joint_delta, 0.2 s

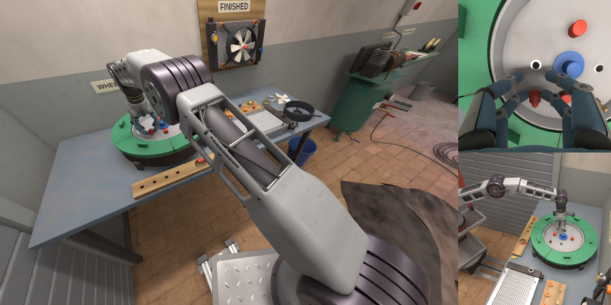R joints -38 62 43 -1 69 101, 922 488 114, 10 6 -99, 46 -89 -1, 34, tips 18 -25 147, 18 25 147, -18 17 147, -18 -17 147. Torso joints 379. Base. Camera 303 181 551, 69 -8 -72, -11 -99 0

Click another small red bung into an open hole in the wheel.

R498469521495495483501t500500500i500501501m500496499r500504499 B500500500
